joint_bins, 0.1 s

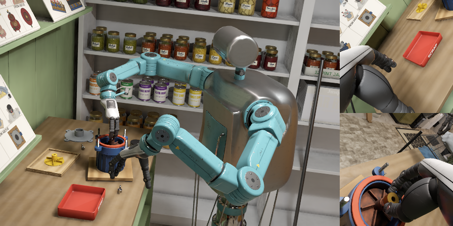R joints 100 51 -98 93 122 -60 -55, 485 -191 1030, 0 0 -100, 5 100 0, 16, tips 16 32 124, 24 62 125, 6 62 125. L joints 60 48 -26 95 77 -90 -15, 528 290 1090, 0 0 -100, -71 71 0, 96, tips 15 12 123, 21 -106 124, 4 -106 125. Torso joints 338. Base. Camera 861 1459 1760, -33 -88 -35, -94 31 9

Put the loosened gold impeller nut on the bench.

124 113 134 106 133 97 89 3 128 128 128 128 128 128 128 128 128 128 128 128 128 128 128 128 255 128 128 128 128 128 128 128 128 128 128 128 128 128
